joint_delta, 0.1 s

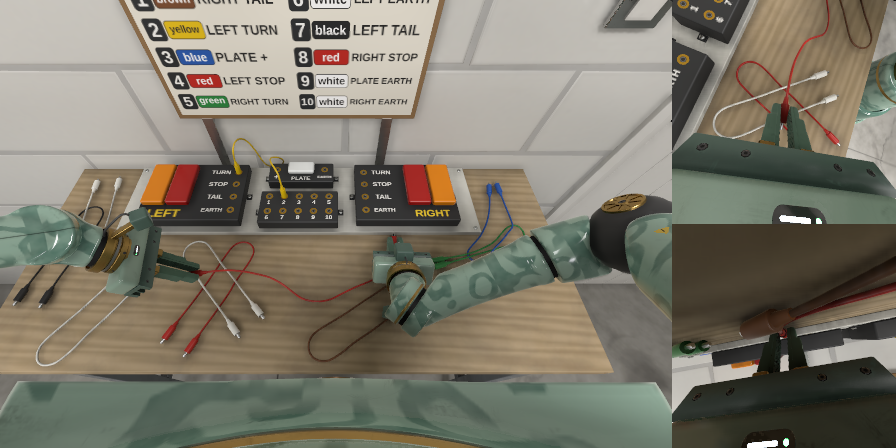R joints 64 25 -126 104 20 -101 -23, 434 -130 15, 85 -4 -53, 4 100 -1, 11. L joints 82 76 -120 114 117 -35 -56, 335 272 81, 10 -58 -81, -99 -17 0, 11. Torso joints 431. Base. Head 0 57. Camera 107 0 604, 54 0 -84, 0 -100 0

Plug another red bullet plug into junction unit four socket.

R501500499498503505498489 L500500500500500499501489 B500500500
